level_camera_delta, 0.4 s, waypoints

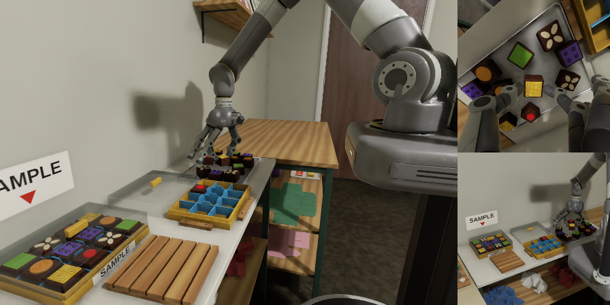R -24 269 899, -3 100 -2, -80 -4 -59, 36, tips 0 -31 176, 30 112 167, 0 28 178, -30 112 167. Camera 336, 0 28 96, 100 0 0

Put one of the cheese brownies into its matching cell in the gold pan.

R485473440499537499484t500504499i500493504m500496498r500493504
